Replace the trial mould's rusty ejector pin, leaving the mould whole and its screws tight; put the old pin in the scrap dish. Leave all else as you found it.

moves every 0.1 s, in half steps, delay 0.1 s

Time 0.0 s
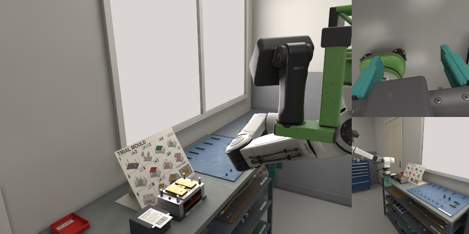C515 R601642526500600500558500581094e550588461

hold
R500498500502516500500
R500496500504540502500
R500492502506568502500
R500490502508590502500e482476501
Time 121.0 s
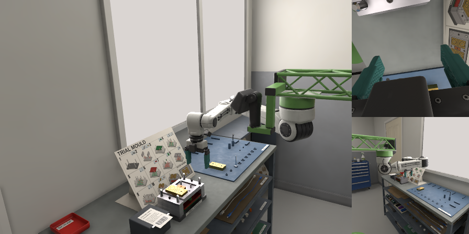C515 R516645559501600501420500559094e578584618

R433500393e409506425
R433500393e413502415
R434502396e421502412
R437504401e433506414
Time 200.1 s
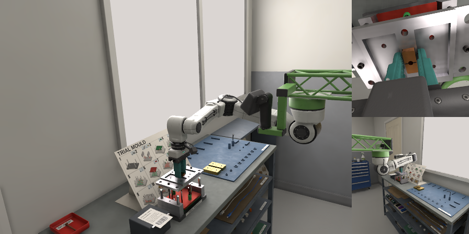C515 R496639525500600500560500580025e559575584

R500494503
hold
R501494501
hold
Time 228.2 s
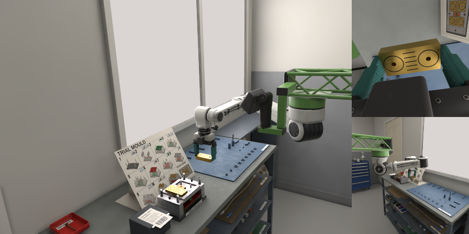C515 R527642575500600500420500560090e603581621

R434494393e400494445
R437494393e402500438
R437496393e407500432
R435500395e413502426
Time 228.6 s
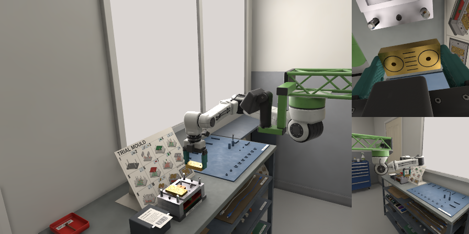C515 R513642552501600500420500560090e581581610

R441504400e420508425
R455514426e443512441
R473524454e467516465
R488518480e486510483
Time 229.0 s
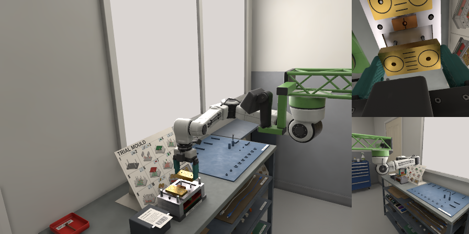C515 R502645534500600501420500560090e564582595

R497502494e499504499
Re501498501
hold
hold
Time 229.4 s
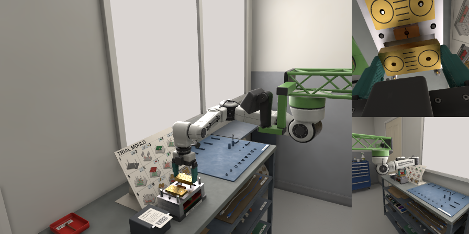C515 R501647532500600500420500560090e563584593

hold
R500498500
R500500500
R500502500
R501504501
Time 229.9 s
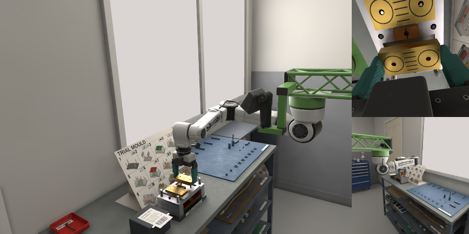C515 R501648532500600500420500560090e562584593

R501506501
R500506500
R501506499
R501506499
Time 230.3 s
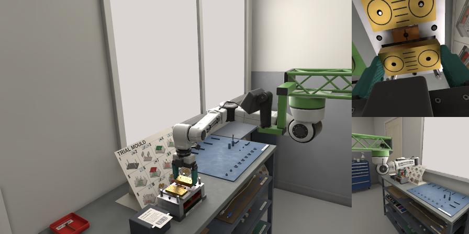C515 R501650532500600500420500560090e562586593

R500506500
R500504500
R500502500
hold
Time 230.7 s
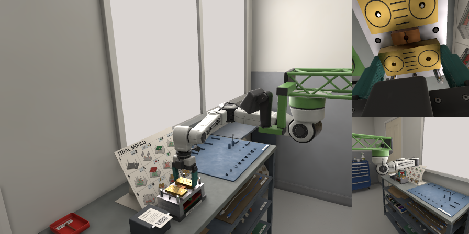C515 R501652532500600500420500560090e562587593

R500496500
hold
R501496499
R503496500
hold
R501496501
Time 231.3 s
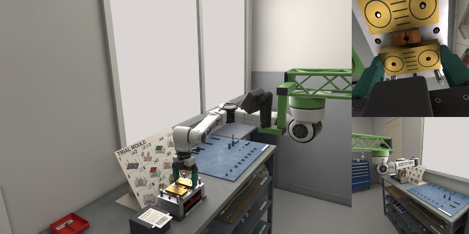C515 R501652532500600500420500560090e562588593

R499496501
hold
R500496500
R501498499
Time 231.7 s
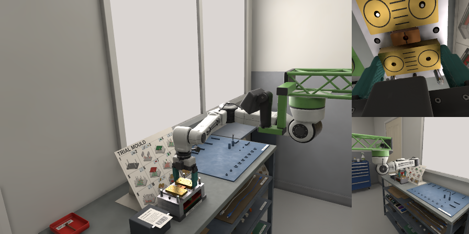C515 R501653532500600500420500560090e562588593

R501502499
R501504499
R500502500
hold
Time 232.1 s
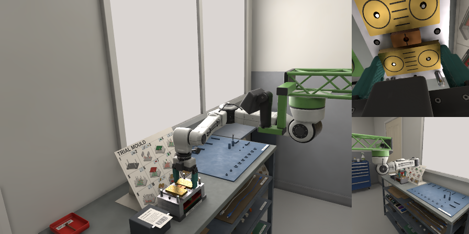C515 R501654532500600500420500560090e562588593

hold
R500502500500500500510
hold
hold
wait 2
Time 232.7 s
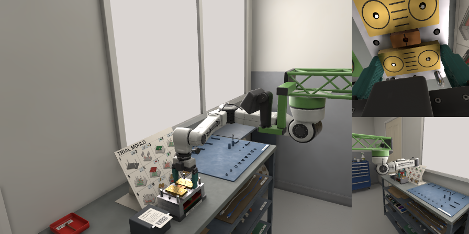C515 R501654532500600500420500560094e562589593

hold
hold
R503500500
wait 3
R500470500500500500460e501476499
R504442507500502500460e507462504
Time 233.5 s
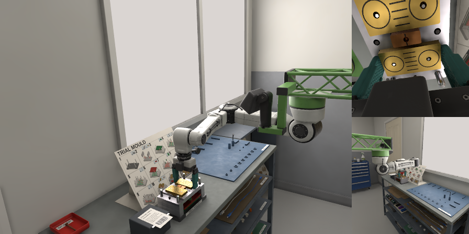C515 R501654532501600500420500560094e562589593

R522434541500518500460e533458532
R543452579500538500460e563464561
R558474604500550500460e579478574
R562490611500552500460e587488574
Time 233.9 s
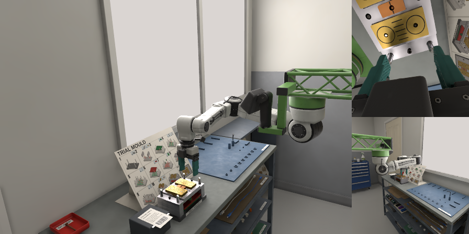C515 R507642544500600500432500573068e569581599

R562498614500554500460e594490570
R564500612500554500500e598490562
R562500611500554500500e598492554
R561498612500552500500e598492546
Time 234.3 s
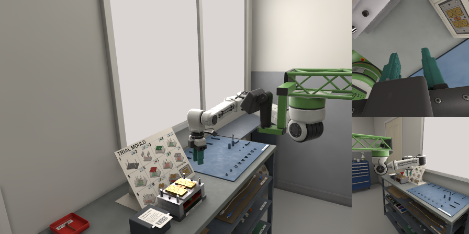C515 R521642567500600500465500594032e589578614

R562498614499552499500e599494538
R564500612499554499500e598496531
R564500612501554499500e596494524
R562500611501554499500e592492517
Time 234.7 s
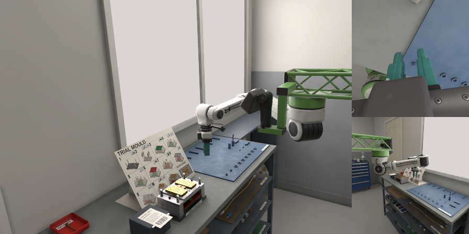C515 R534642591500600499504501600024e611577623

R562498611500554500500e591498513
R562498614500554500500e585496507
R562500614500552500500e578498503
R561500612501552499500e569500501
